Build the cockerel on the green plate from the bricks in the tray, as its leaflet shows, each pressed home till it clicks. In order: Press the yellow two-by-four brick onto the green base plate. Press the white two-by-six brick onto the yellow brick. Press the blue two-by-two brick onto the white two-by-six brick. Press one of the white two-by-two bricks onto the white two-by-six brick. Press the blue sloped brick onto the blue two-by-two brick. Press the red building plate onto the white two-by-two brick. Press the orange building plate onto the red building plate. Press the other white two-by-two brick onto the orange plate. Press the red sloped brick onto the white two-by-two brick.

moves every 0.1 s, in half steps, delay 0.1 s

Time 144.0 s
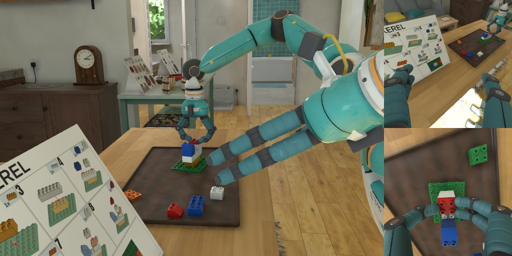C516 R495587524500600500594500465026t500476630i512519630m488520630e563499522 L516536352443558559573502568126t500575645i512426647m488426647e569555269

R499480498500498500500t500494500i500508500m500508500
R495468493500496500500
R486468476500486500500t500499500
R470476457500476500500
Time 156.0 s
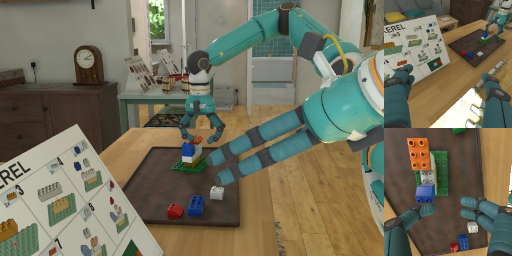C516 R500581496500600500596501471042t500470630i512529630m488529631e565494521 L516536352443558559573502568126t500575645i512426647m488426647e570555269

R517520401499494498500
R517524401500494500500
R518528403500494500500
R517530405498496501500
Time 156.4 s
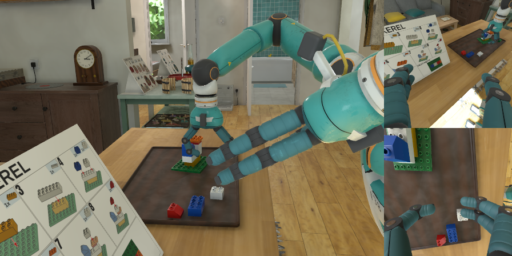C516 R503585478500600501597500475042t500470630i512529630m488529631e559501522 L516536352443558559573502568126t500575645i512426647m488426647e570555269

R515532412498496501500
R511532432500496500500
R508528455e463544489
R504520478500498500500e480520492
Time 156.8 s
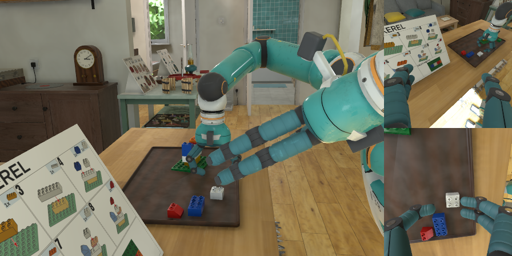C516 R506592461500600500597500477042t500470630i512529630m488529631e548517522 L516536352444558559573502568126t500575645i512426647m488426647e570555269

R501512494
R501508502
hold
R500500500
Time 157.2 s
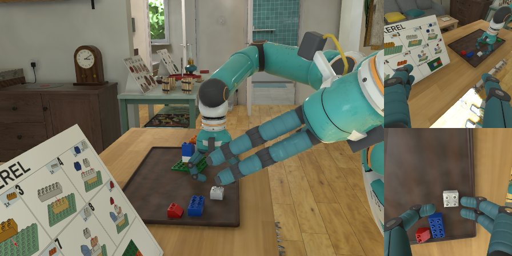C516 R506594459500600500598500478042t500470630i512529630m488529631e545519521 L516536352443558559573502568126t500575645i512426647m488426647e570554269

hold
R500502500
R500516500
R500528500
R503516501
R507498500
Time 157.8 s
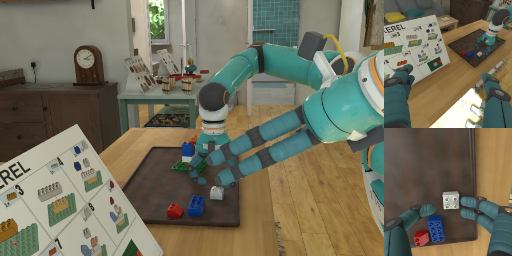C516 R506598459500600500598500478042t500470630i512529630m488529631e545521521 L516536352443558559573502568126t500575645i512426647m488426647e570555269

R507506500
R507524500
R503526501
R500516500
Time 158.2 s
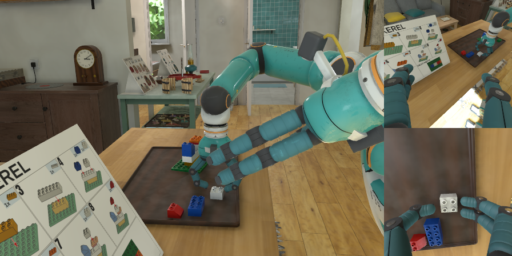C516 R508600459500600500598500478042t500470630i512529630m488529631e545522521 L516536352443558559573502568126t500575645i512426647m488426647e570554269

R500506500
hold
hold
hold
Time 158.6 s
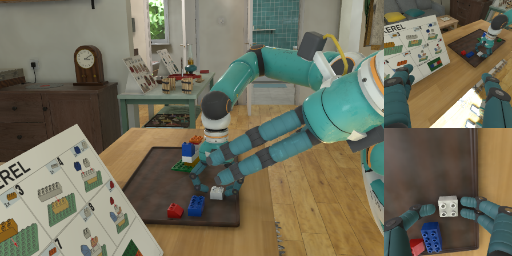C516 R508602459500600500598500478042t500470630i512529630m488529631e545523521 L516536352443558559573502568126t500575645i512426647m488426647e570554269

Rt500506500i500495500m500495500
hold
Rt500505500i500495500m500495500
Rt500503500i500495500m500495500
Ri500495500m500495500
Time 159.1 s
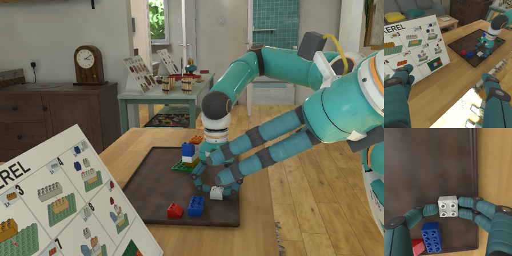C516 R508602459500600500598500478032t500475630i512524630m488524631e545523521 L516536352443558559573502568126t500575645i512426647m488426647e570554269

Rt500499500i500495500m500495500
Rt500500499i500499499m500498499
Rt500507496i500495497m500495497
Rt500513493i500492495m500492495
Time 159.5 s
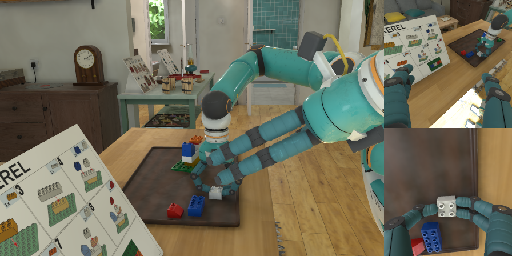C516 R508602460500600500598500478029t500475630i512521630m488521631e545523521 L516536352443558559573502568126t500575645i512426647m488426647e570554269

Rt500513494i500491496m500491496
R498492501t500513494i500489496m500489495
R498478504m500489496
R495464521t500513494
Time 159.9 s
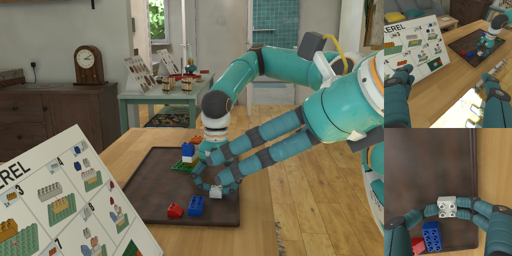C516 R508601460500600500598500478026t500477628i512520629m488520630e545523521 L516536352444558559573502568126t500575645i512426647m488426647e570555269

R490456548499502498500
R485454573499506498500
R482456587500506500500
R483458595500506500500
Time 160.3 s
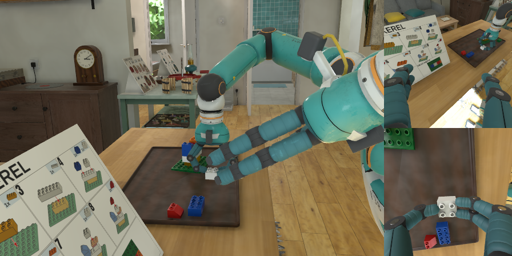C516 R505591471500600500597500476026t500477629i512520630m488520630e552511523 L516536352443558559573502568126t500575645i512426647m488426647e570555269

R482460597
R481462596500506500500
R482466597502506499500
R482468600502506499500e527478496
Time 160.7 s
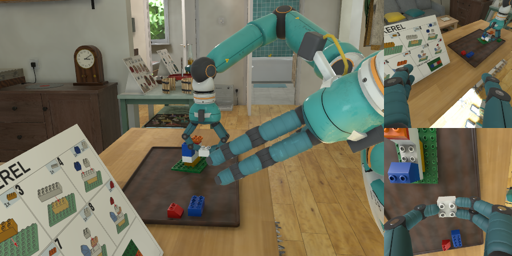C516 R501583492500600500596500472026t500477629i512520630m488520630e563496521 L516536352443558559573502568126t500575645i512426647m488426647e570555269

R482470600500506500500
R479476600500506500500
R480482598
R483498582500504500500
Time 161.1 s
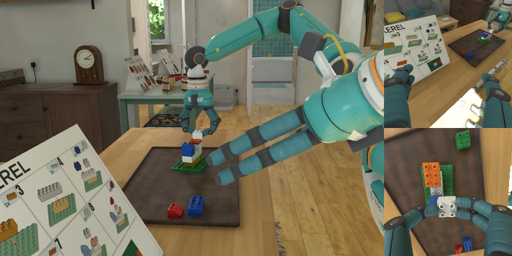C516 R497577514500600500595500468026t500477629i512520630m488520630e567492520 L516536352443558559573502568126t500575645i512426647m488426647e570555269

R490512556
R493520529503502501500
R495516511
R498510501
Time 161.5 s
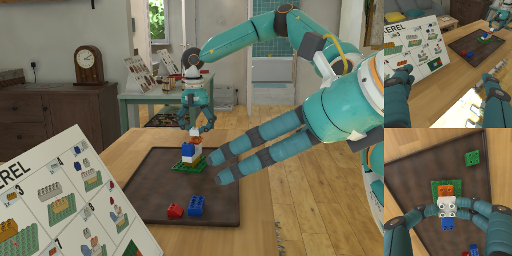C516 R495579524500600500594500466026t500477629i512520630m488520630e565495521 L516536352443558559573502568126t500575645i512426647m488426647e570555269

hold
hold
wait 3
R497504499
R497508499498500501500
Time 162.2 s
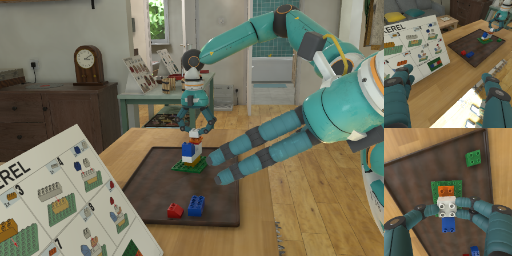C516 R495580524500600501594500466026t500477629i512520630m488520630e565495521 L516536352443558559573502568126t500575645i512426647m488426647e570555269

R498508501
R500506500
hold
R500502500
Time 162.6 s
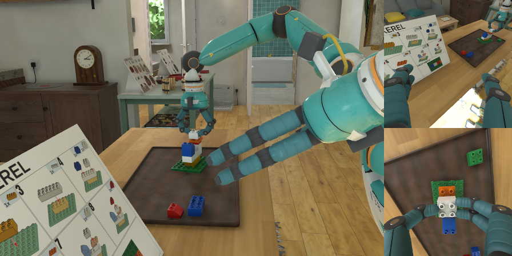C516 R494581524499600500594500466026t500477629i512520630m488520630e564496521 L516536352443558559573502568126t500575645i512426647m488426647e570555269

R500502500
hold
hold
R500498500
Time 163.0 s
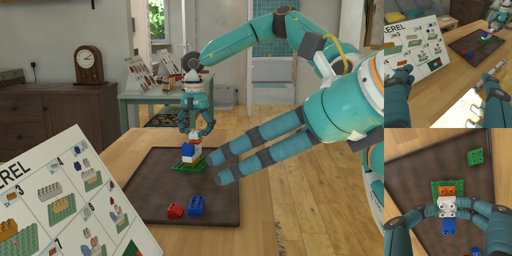C516 R494582524499600500594500466026t500477629i512520630m488520630e564496521 L516536352443558559573502568126t500575645i512426647m488426647e570555269

R500496500
R501496502
R501500502
hold
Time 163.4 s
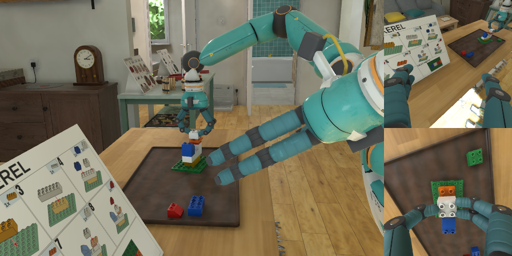C516 R495581524499600500594500466026t500477629i512520630m488520630e564496521 L516536352444558559573502568126t500575645i512426647m488426647e570555269

R500504500
hold
R500502500
R500502500
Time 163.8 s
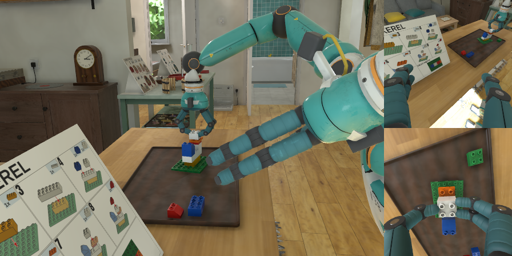C516 R495582525499600500594500466026t500477629i512520630m488520630e564496521 L516536352443558559573502568126t500575645i512426647m488426647e570555269

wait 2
R500508500
R500516500
R502520499502500499500
R502526499
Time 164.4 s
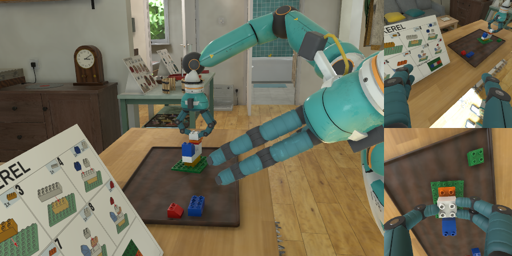C516 R495583525499600501594501466026t500477628i512520630m488520630e564496522 L516536352443558559573502568126t500575645i512426647m488426647e570555269

R502522499
hold
R500512500499500498500
R500506500
R500500500
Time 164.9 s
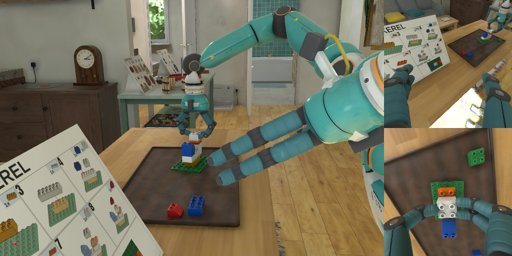C516 R495583525499600501594501466026t500477628i512520629m488520629e564496522 L516536352443558559573502568126t500575645i512426647m488426647e570555269

R500496500
R498496501
hold
R500498500
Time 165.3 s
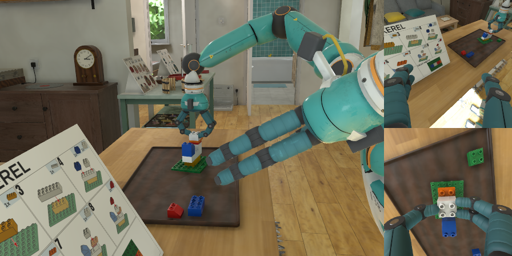C516 R494583525500600500594501466026t500477629i512520630m488520630e564496521 L516536352444558559573502568126t500575645i512426647m488426647e570555269

Rm500488495
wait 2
R500500500t500507497i500494498m500494498
R500502500t500501500i500499500m500499500
Rt500499500i500501500m500501500
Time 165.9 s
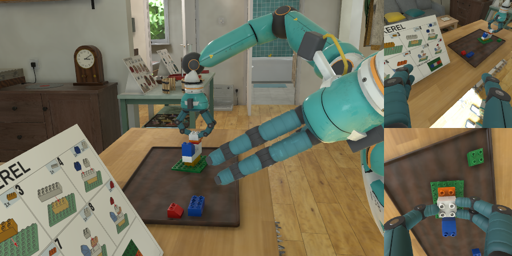C516 R494582525500600501594501466026t500477629i512520630m488520630e564496521 L516536352443558559573502568126t500575645i512426647m488426647e570555269

R500500500t500497500i500503500m500503500
R500498500t500496500i500504500m500504500
R500494500t500494500i500507500m500507500
R501478497498498501500t500496500
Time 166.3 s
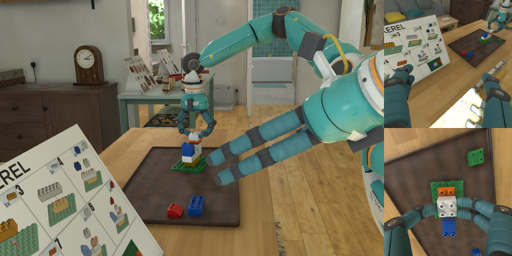C516 R494582525500600501594501466033t500473629i512523630m488523631e564496521 L516536352443558559573502568126t500575645i512426647m488426647e570555269

R499462491498496501500
R495460475500486500500
R493470454500474500500
R489480442500468500500
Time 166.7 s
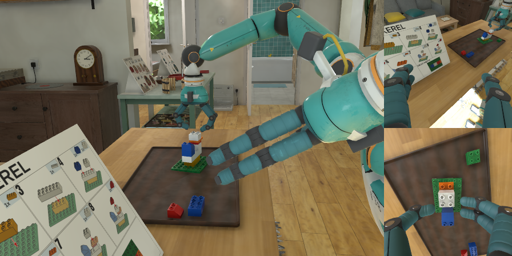C516 R494576522499600500595501470042t500469629i512528630m488529631e565494521 L516536352443558559573502568126t500575645i512426647m488426647e570555269

R489486437500464500500
R489494435499462498500
R489498435499464498500
R489502435500464500500
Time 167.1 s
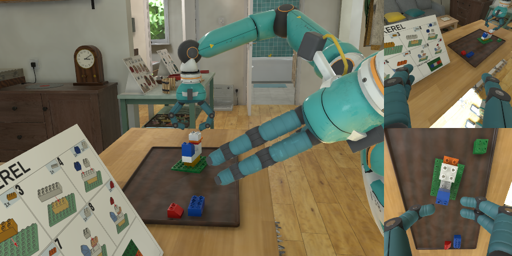C516 R492573509499600500600501496042t500469629i512529630m488529631e564496521 L516536352443558559573502568126t500575645i512426647m488426647e570555269

R489502435500464500500
R489504435500464500500
R489506435500464500500
R489508435500462500500
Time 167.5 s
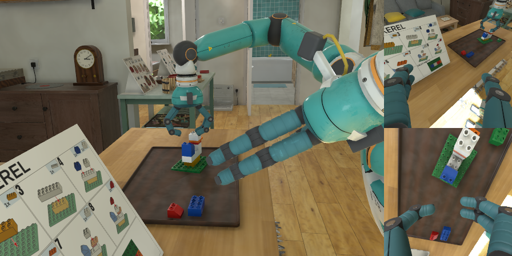C516 R490573495500600500597500523042t500469629i512529630m488529631e558502522 L516536352443558559573502568126t500575645i512426647m488426647e570555269

R489508435500464500500
R489510435500464500500
R489510435500464500500e455542487
R489512435499464498500e455540485
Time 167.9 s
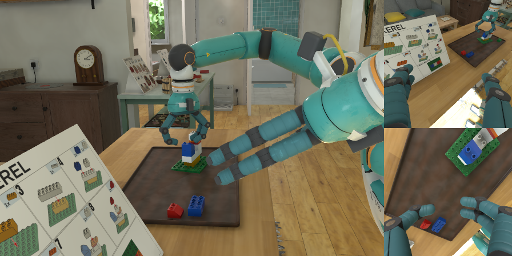C516 R487575481500600500587500549042t500469629i512529630m488529631e550512522 L516536352443558559573502568126t500575645i512426647m488426647e570555269

R489514435499464498500e456538482
R489516435500464500500e456542479
R489516435500464500500
R491518434500464500500
